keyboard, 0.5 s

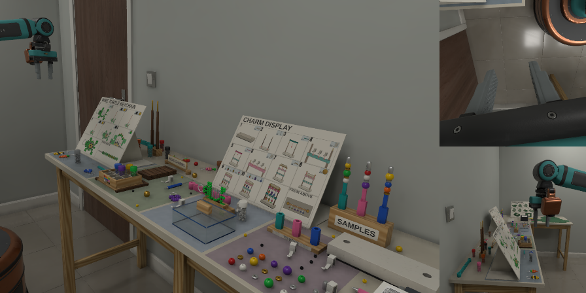R -834 77 1584, 0 100 0, -57 0 -82, 44. Base. Camera 1233, 1 23 97, 100 -5 0

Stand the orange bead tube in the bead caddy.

> d2 s1 B 8 22 -2.5
